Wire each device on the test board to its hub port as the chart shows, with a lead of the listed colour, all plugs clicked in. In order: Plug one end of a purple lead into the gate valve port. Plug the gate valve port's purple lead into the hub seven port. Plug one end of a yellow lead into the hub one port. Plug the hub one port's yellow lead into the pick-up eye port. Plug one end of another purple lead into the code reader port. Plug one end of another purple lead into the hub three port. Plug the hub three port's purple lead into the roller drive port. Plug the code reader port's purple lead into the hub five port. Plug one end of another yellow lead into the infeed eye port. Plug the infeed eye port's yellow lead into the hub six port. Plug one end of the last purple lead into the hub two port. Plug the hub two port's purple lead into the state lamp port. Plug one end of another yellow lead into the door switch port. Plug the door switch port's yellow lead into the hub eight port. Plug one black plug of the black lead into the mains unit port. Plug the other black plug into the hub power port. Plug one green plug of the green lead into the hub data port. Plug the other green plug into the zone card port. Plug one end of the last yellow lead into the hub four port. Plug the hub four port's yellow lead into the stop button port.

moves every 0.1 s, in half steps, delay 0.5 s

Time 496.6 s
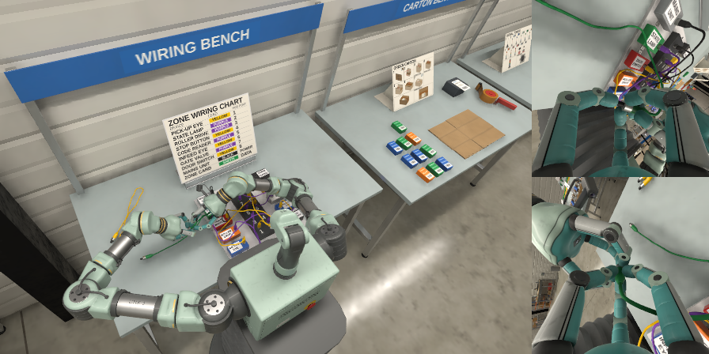C551 R454791420432556453548583530008t500488646i510506646m489507646e557786463 L450797417554577535485468594012t500515632i511493632m487492632e394749330

Lt500503500i503499500m497499500
Lt500504500i504498500m497498500
Lt500506500i507496500m494497500
Lt500504500m496498500
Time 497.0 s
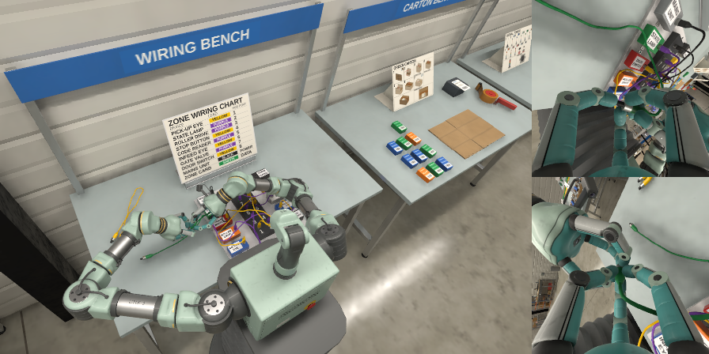C551 R454791420432556453548583530008t500488646i510506646m489507646e557786463 L449797417554577535485468594015t500516632i511493632m486491633e394749330

Li505498501
hold
hold
hold
hold
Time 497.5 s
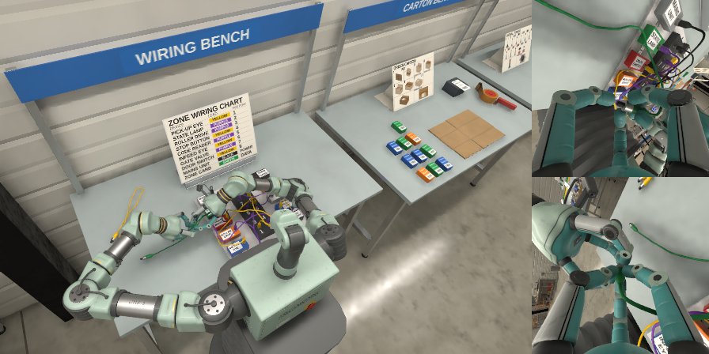C551 R454791420432556453548583530008t500488646i510506646m489507646e557785463 L449797417554577535485468594023t500521632i515491632m482490633e394749330

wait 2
L496494495
R504496500 L486492488
R510490504501502497500i479488486m520487486 L465492478498502505500
R518484508500504494500 L441494466495502513500
R522478512496512480500e496472512 L411502457487504527500
R522478512491524463500 L384514451480506541500
R516480508489540442500 L368528449472508553500
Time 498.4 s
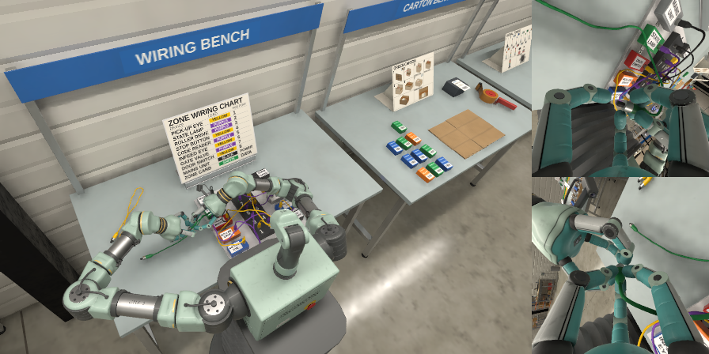C551 R454791420432556453548583530008t500488646i510506646m489507646e557785463 L449797416554577535485468594030t500523632i520489633m480488633e394749329

R508486503486554426500 L363544446466508559500e502458510
R502488499488564418500 L372566451465508562500
R499492498491572415500 L387586458464508560500
R498492496498580416500 L413590467468508554500
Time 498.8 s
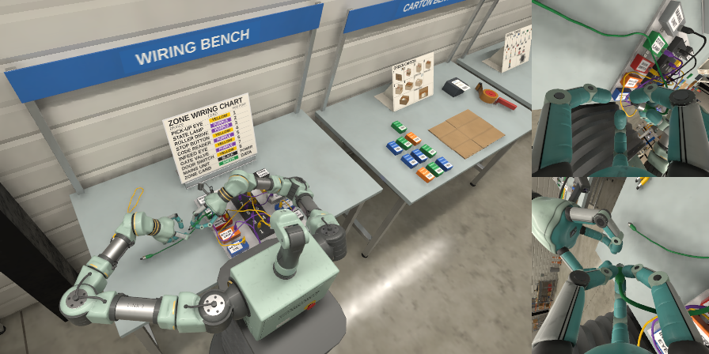C551 R456789422433559455553580528008t500488646i510506646m489506646e557782465 L439797412549582531489470595030t500523632i520489633m480488633e394746324

R500494496504584420500 L438582476473506544500
R500492496511588426500 L463556485483504531500
R500494496517588430500
R498494496519580440500 L496510495
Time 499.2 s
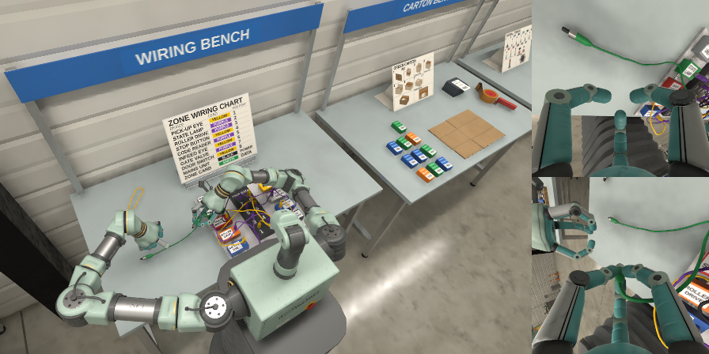C551 R458788423446576464579560509008t500488646i510506646m489506646e550771466 L421804404527595518498482598030t500523632i520489633m480488633e394742324

R498494496519568451500 L501502497
R500494496515548468500
R502496499512528482500
hold
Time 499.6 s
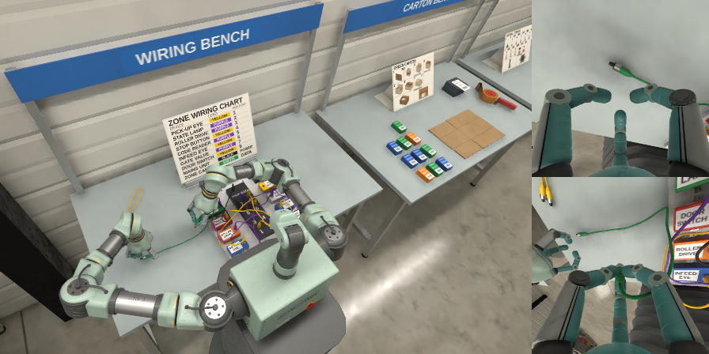C551 R458788423476596484592518465008t500488646i510506646m489506646e531750461 L407818399502600501505499600030t500523632i520489633m480488633e394742331

R504498500
hold
R503498497500500500500
hold
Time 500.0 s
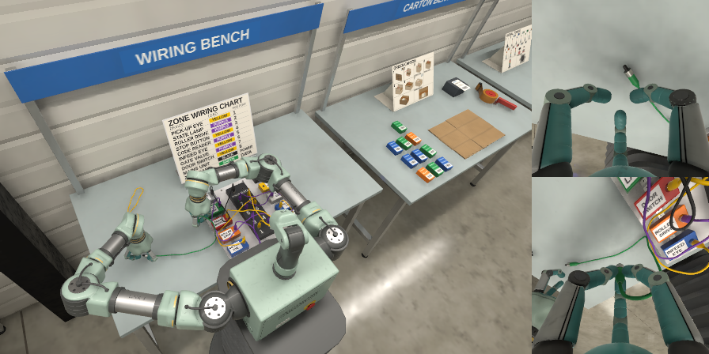C551 R458788423498600498577500436008t500488646i510506646m489506646e521741454 L407819399500600501505499600030t500523632i520489633m480488633e394742331

hold
hold
R504496500
R505496502
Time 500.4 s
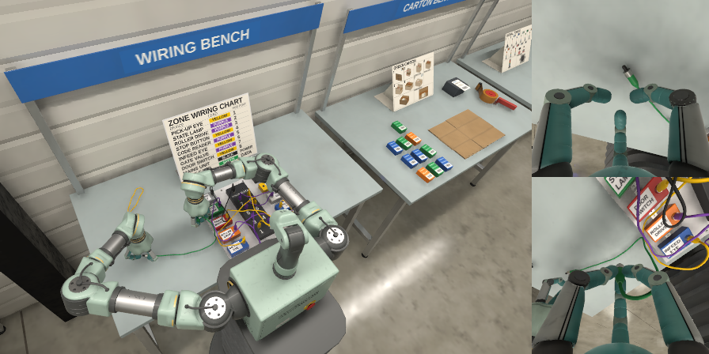C551 R458788423500600500574500433008t500488646i510506646m489506646e520740454 L407819399500600501505499600030t500523632i520489633m480488633e394742331

hold
R505496502
hold
hold
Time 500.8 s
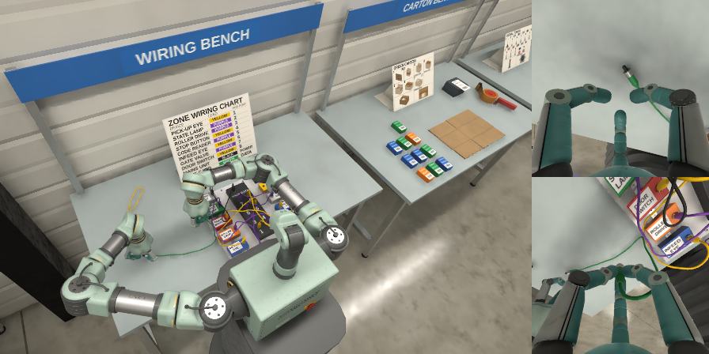C551 R458788423500600500574500433008t500488646i510506646m489506646e520740454 L407819399500600501505499600030t500523632i520489633m480488633e394742331

Ri480487486m521488486
hold
hold
L501500502500506500500
L499504507500512500500
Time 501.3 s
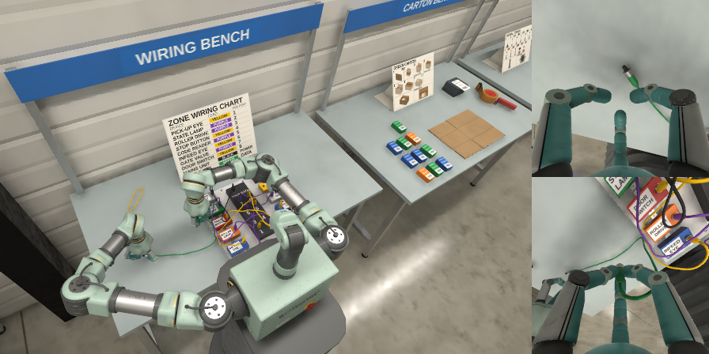C551 R458788423500600500574500433008t500488646i510506646m489506646e521740454 L407819399500600501505499600030t500523632i520489633m480488633e394742331

L492518518500530500500
L486532530500546500500
L483548533500560500500
L486556530500564500500
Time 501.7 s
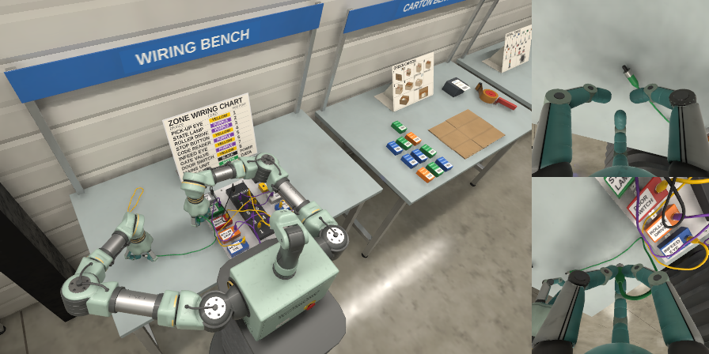C551 R458788423500600500574500433008t500488646i510505646m489507646e521740454 L407819399500600501505499600030t500523632i520489633m480488633e394742331

L491556519501552502500
L498550510501536502500
L499540503501520502500
L503530501t500495500i496502500m504502500
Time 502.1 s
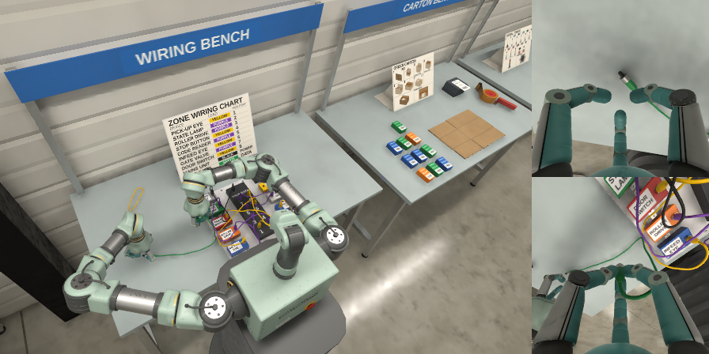C551 R458788423500600500574500433008t500488646i510505646m489507646e521740454 L405823403500600500525500597030t500523632i520489633m480488633e394743335

L502518499t500494500i495502500
Li495502500m504503500
L502502499t500501500i499500500m501501500
Lt500498498i496503497m504503497
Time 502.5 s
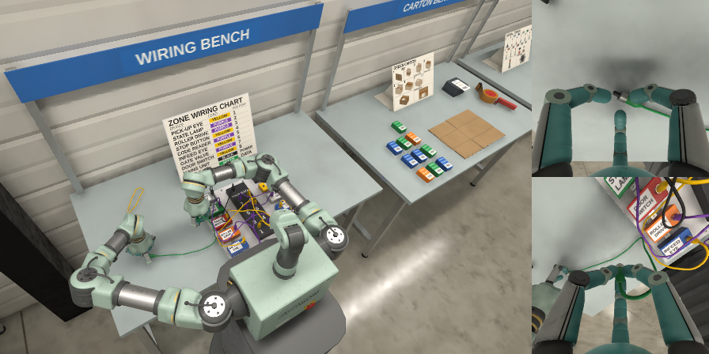C551 R458788423500600500574500433008t500488646i510505646m489507646e521740454 L403831405500600500546500589030t500523632i520489633m480488633e395746339

L504498498t500498500i498501500m503501500
Lt500497499i495503498m505502498
Lt500495497i491505495m509505495
Lt500492494i487508490m512508490
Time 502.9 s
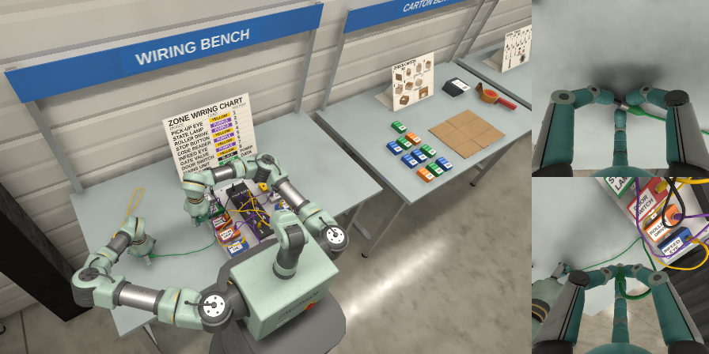C551 R458788423500600500574500433008t500488646i510505646m489507646e521740454 L403834405500600500548500588020t500517632i515491633m484491633e395749340

Lt500493496i491505493m509507493
Lt500495497i495503496m507506494
Lt500496498i497501499m505505496
Ri480489487m520487486 Lt500497498i498501499m504505496
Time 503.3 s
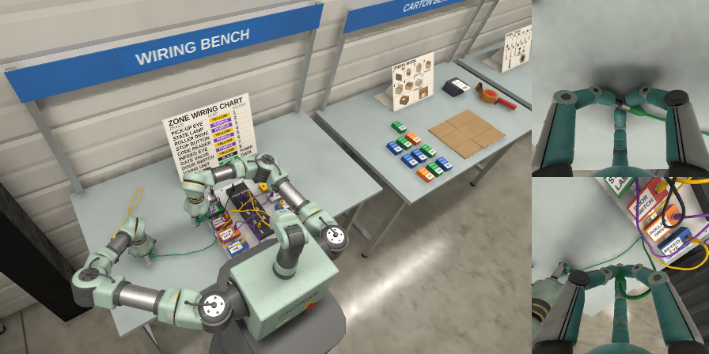C551 R458788423500600500574500433008t500488646i510505646m489507646e521740454 L403834405500600500548500588014t500516632i512493632m487492632e395749340

L502494499i499501499m503505497
L502488499t500498498i499500499m503504497
L502472499t500498499i500499500m502503498
L504458498
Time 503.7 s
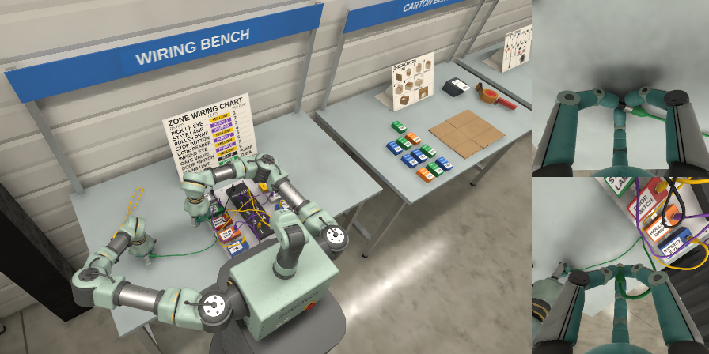C551 R458788423500600500574500433008t500488646i510505646m489507646e521740454 L403834405500600500548500588012t500516631i510494630m488492631e395749340

L504450498t500496498i497502498m505505496
L504452500t500495497i495503497m506506495
L504464500t500493496i494504497m508508494
L503476501
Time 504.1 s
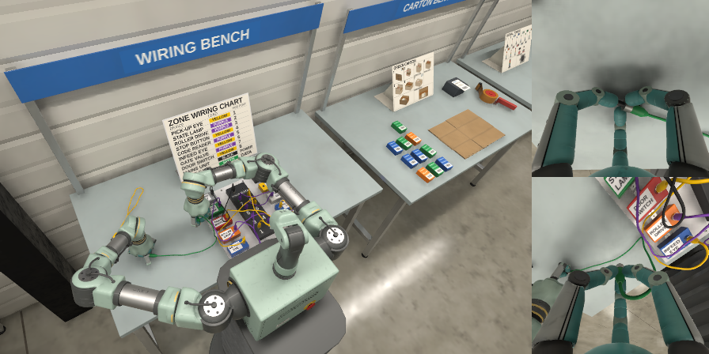C551 R458788423500600500574500433008t500488646i510506646m489506646e521740454 L403834405500600500548500588013t500516631i511494630m487492631e395749340

Li496503498
hold
hold
hold
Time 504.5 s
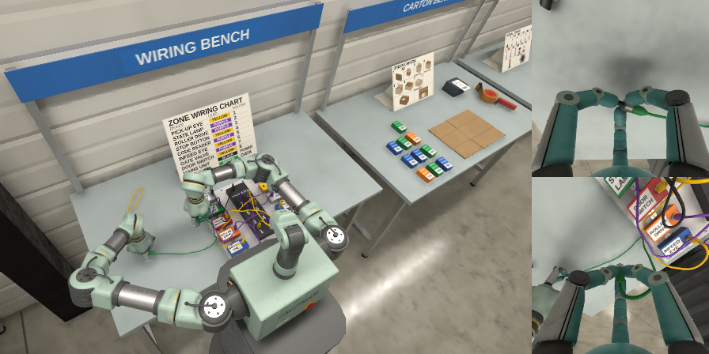C551 R458788423500600500574500433008t500488646i510506646m489506646e521740454 L403827405500600501548500588013t500516631i510494630m487492631e395745338

hold
R509498505 L508490503501498497500
R517498519 L515478509504494494500
R534500551e540510529 L530450525509486485500
R554500584 L545422542513478475500t500493496i496502498m507509493e502478506
R574502616 L564398560516470465500e504480514
R586502635 L576388574519466457500e505484522
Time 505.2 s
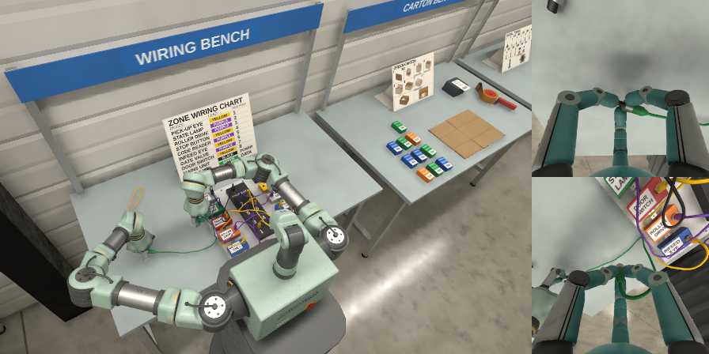C551 R458788423500600500574500433008t500488646i510506646m489506646e521740454 L403825405500600500548500588012t500516631i510495630m487493631e395744338

R593504646 L592402587518462454500e506500530
R594504647 L603422598519462451500e509514548
R594502649 L611444606515462448500
R594502649 L618458611513464447500t500491495i495503498m509510492
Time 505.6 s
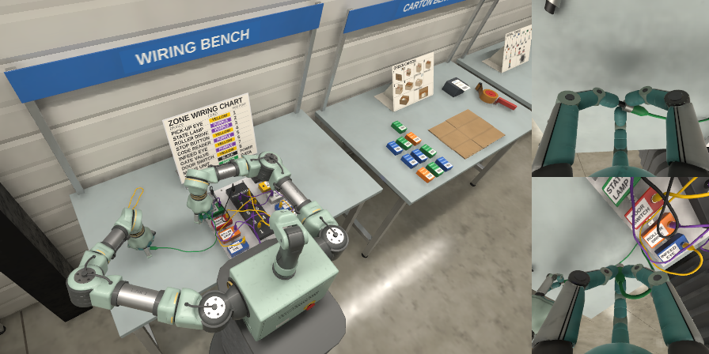C551 R461788429500600500575500433008t500488646i510506646m489506646e525741457 L406820408506600504543494590012t500516631i510494630m487493631e395743338

R594502649 L618466611511466448500t500490494i494504497m510510491
R594504647 L611470606510470450500t500489493i493505495m511511489
R587512637 L588478582507476460500m512511489
R578522621 L563482558506482472500i494504496
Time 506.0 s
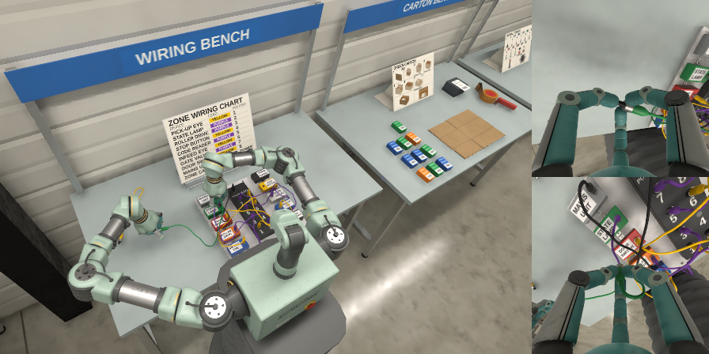C551 R474789450500600500574500433008t500488646i510506646m489506646e542741466 L419805421526595517522478595012t500516631i510494630m487493631e396741341

R560542592 L536490530504490483500
R543562562 L519494514
R526574537t500514492i483490489m518489488 L508496503
R515576520
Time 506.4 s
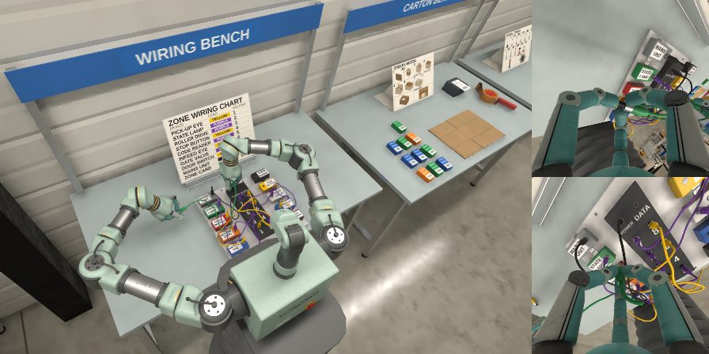C551 R490790476500600500574500433008t500488646i510506646m489506646e561739472 L439799441548582530494469595012t500516631i509495630m487493631e399749354

R508564510
R505546502
R504526498
R503512497 Li495504497m512512488
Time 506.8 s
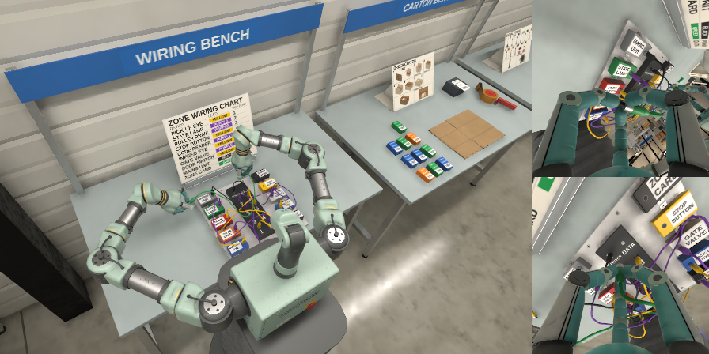C551 R499797491500600499575500433008t500488646i510506646m489506646e567743473 L445797447554577534486468594012t500516631i509495630m487493631e400751357

hold
hold
hold
hold
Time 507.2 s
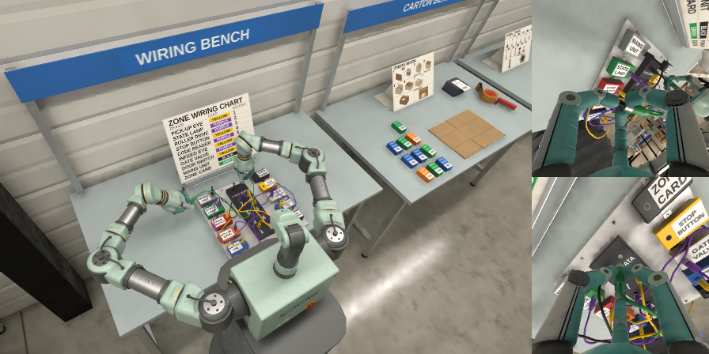C551 R500806493500600500574500433008t500488646i510506646m489506646e568748473 L445797447554577535486468594012t500516631i509495630m487493631e400751357

hold
Lt500489492i495503497
hold
R498498496 L499498498
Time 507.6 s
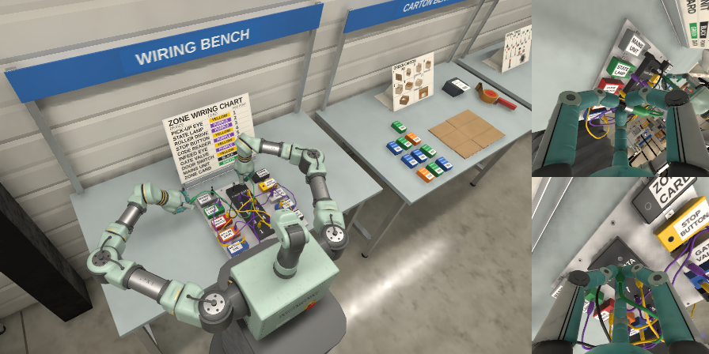C551 R500808493500600500574500433008t500488646i510506646m489506646e568749473 L445797447554577535486468594012t500516631i509495631m487493631e400751357

Li496503498
R498498496
hold
Lt500492494i500501500m509510491
L503496497t500492495i500501501m509509492
Lt500491494
Li499501500
hold
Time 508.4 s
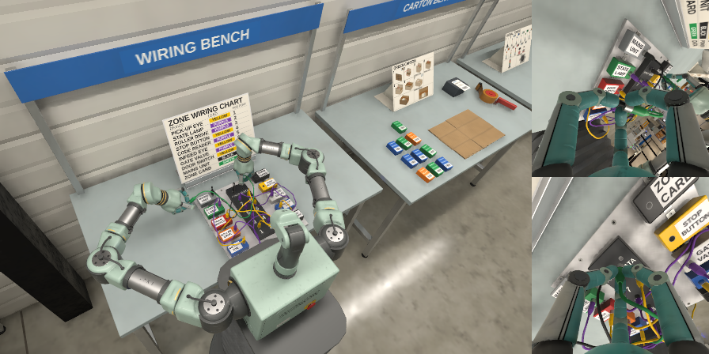C551 R499808493500600500574500433008t500488646i510506646m489506646e568749473 L445797447554577535486468594012t500516631i510495631m487493631e400751357

R501498497
hold
R503502497
R504508498
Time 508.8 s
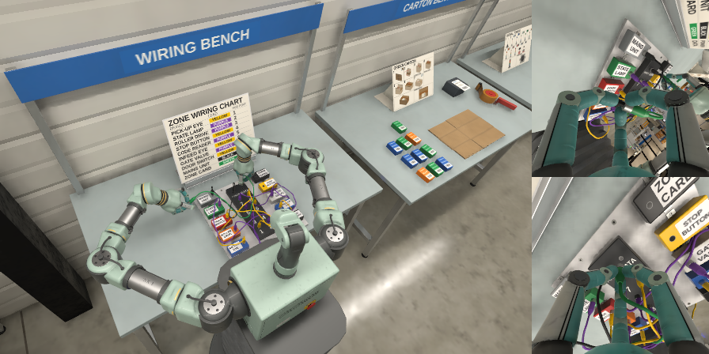C551 R499808493500600500574500433008t500488646i510506646m489506646e568749473 L445797447554577535486468594013t500516631i511494632m487493631e400751357

R504516498
R504520498 L501498497
R504524498e493526499 Lt500492495i498501499m508509493
R504524498
R504522498
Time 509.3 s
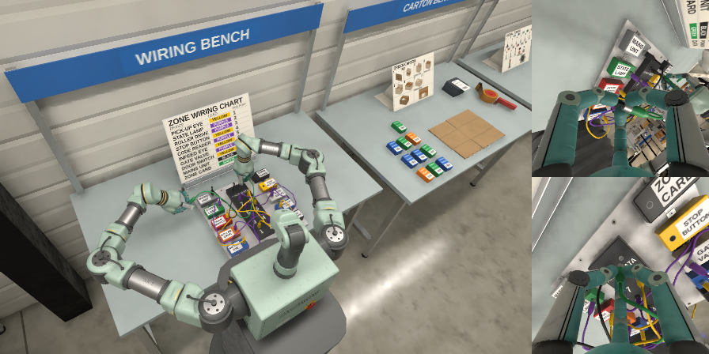C551 R499808493500600500574500433008t500488646i510506646m489506646e568749473 L445797447554577535486468594013t500516631i511494632m487493631e400751357

R503522497
R503520497
R501520497
R501522497t500515492i483489489m519489487
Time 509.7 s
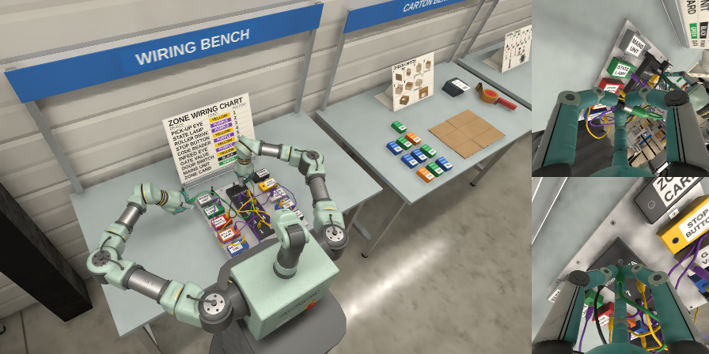C551 R500812493500600500574500433008t500488646i510506646m489506646e568751473 L445797447554577535486468594013t500516631i511494632m487493631e400751356

R501524497t500517491i481488487m521488485
R501522497
R503522497m520488486
hold
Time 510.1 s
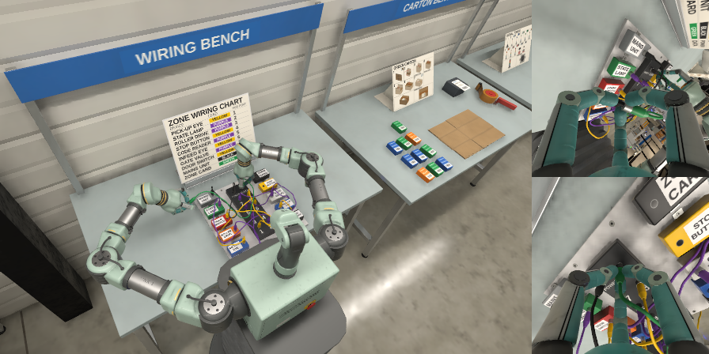C551 R500815493500600500574500433008t500488646i510506646m489506646e568754473 L445797447554577535486468594013t500516631i511494632m487493631e400751356

hold
hold
R504510498
R504508498 Li498502498
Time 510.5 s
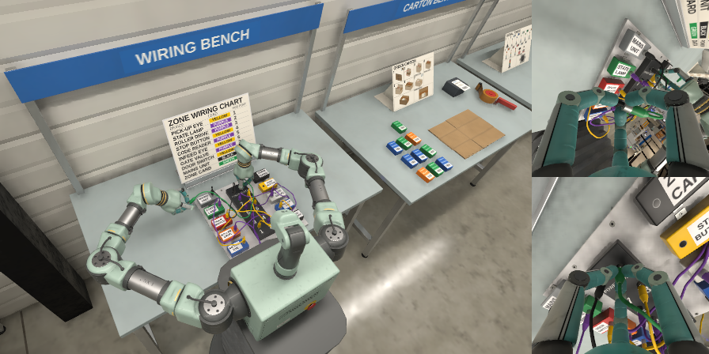C551 R500816493499600501574501433008t500488646i510505646m490507645e568755473 L445797446554577535486468594013t500516631i511494632m487493631e400751357

R504502498
R503496497
R503492497
R503488497
hold
Ri480489487m519487486
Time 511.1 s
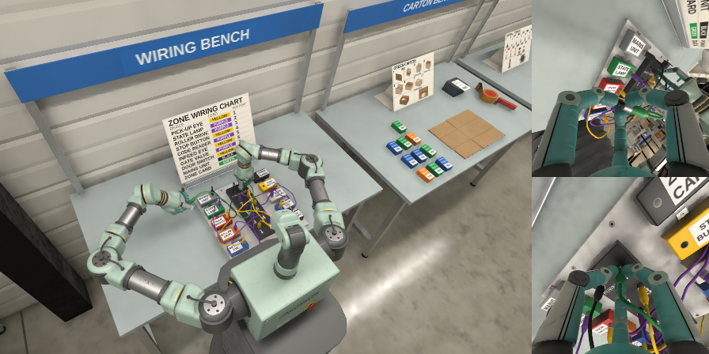C551 R500817493499600500574501433008t500488646i510505646m490507645e568756473 L445797446554577535486468594012t500516631i511494632m487493631e400751357

R501490497
hold
hold
Rt500513493i484492491m515490490
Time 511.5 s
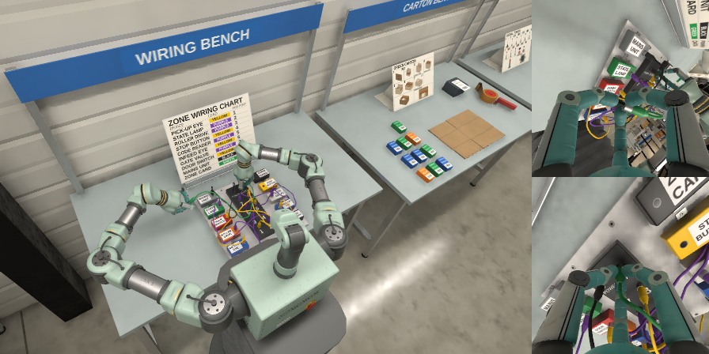C551 R500817493500600500574500433008t500488646i510505646m490507646e568756473 L445798447554577534486468594012t500516631i511494632m487493631e400751357

Rt500505498i494497497m505496497
Rt500499500i501500500m499500500
Rt500498500i502501500m498501500
Rt500497499i502501499m498501499
Rt500496499i503502499m497502499
Rt500494500i506504499m495503500
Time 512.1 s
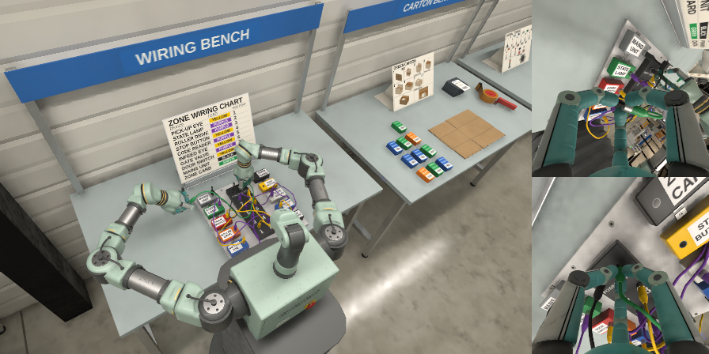C551 R500817493500600500574500433009t500487646i511505647m489507646e568755473 L445797447554577535486468594012t500516631i511494632m487493631e400751356

Ri505504500
hold
hold
hold
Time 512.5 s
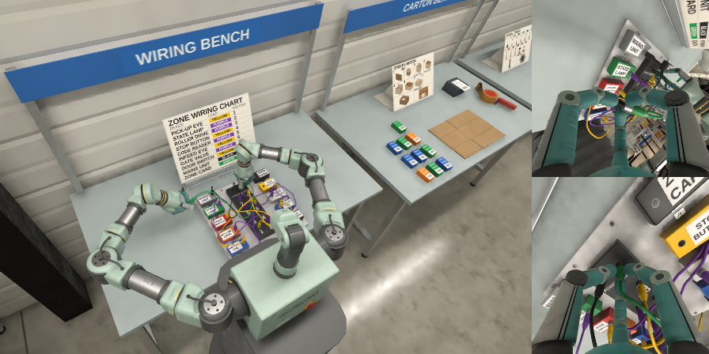C551 R500816493500600500574500433015t500484646i514507646m487508645e568755473 L445797446554577535486468594012t500516631i511494632m487493631e400751356

hold
hold
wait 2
R502496499
R502492499 Li497501498m508510492
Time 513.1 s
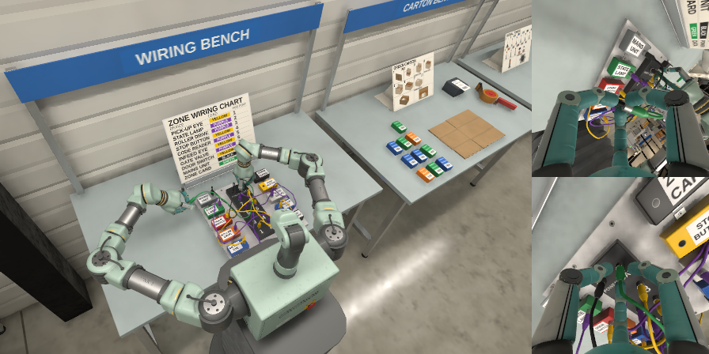C551 R500816493500600500574500433026t500479646i518510646m482511646e568755473 L445797447554577535486468594012t500516631i511494632m487493631e400751356

R502480499
R501468497
R503450497
R503436497
R501420497
R498410496498498501500
R488404486494488507500
R471406473492474516500t500496500i503502500m496502500
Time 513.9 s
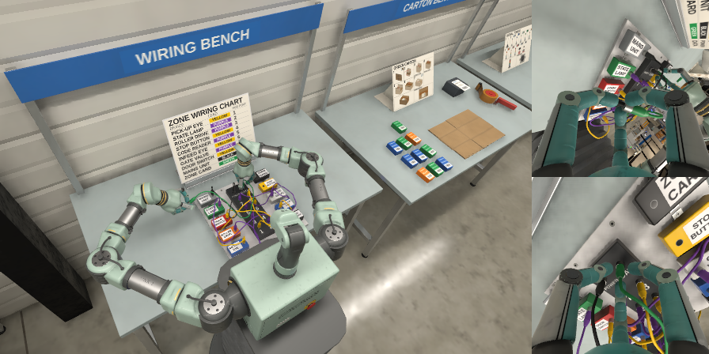C551 R500814493500600500574500433026t500479646i518510646m482511646e568754473 L445797447554577535486468594012t500516631i510494631m487493631e400751356

R447416451485452532500
R423428430482434546500
R406438415481420558500
R399442408484414565500
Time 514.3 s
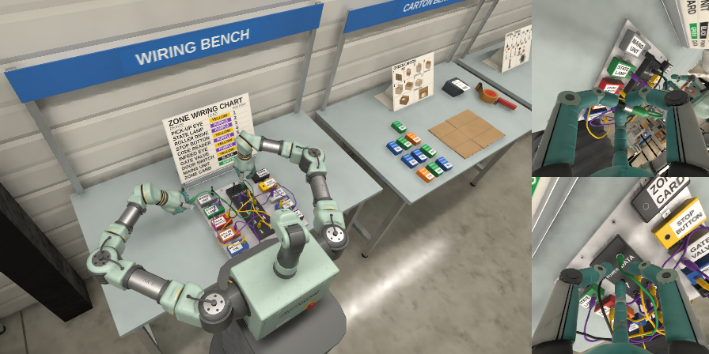C551 R500802493499600500575500434026t500479646i518511646m482511646e568747473 L445797447554577535486468594012t500516631i510494631m487493631e400751356

R396444407489414574500e478558498 Le502500506
R394446406495416578500e474568495
R394450406502420584500
R394456406507426586500
